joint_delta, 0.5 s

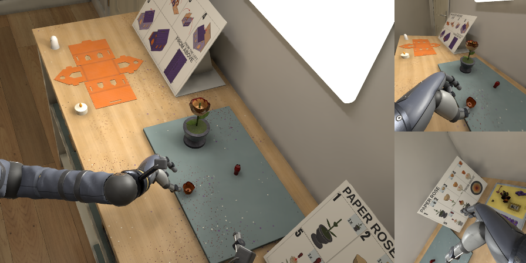R joints 48 43 -35 135 30 -103 151, 537 -181 288, 71 56 -42, 39 -81 -44, 96, tips 15 -12 123, 21 106 124, 4 106 125, -13 107 122, -28 104 102. L joints 24 23 -41 113 -18 -93 123, 578 174 78, 66 -24 -71, -34 -94 0, 29, tips 15 -16 124, 15 -78 125, 6 -43 74, -10 -40 66, -22 -39 60. Torso joints 675. Base. Camera 176 -399 1034, 42 53 -74, 85 -52 10

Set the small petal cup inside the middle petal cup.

R500500500500500500500500 L512471492413485556518499t500500500i500500500m500500500r499500500l501500500 B500500500
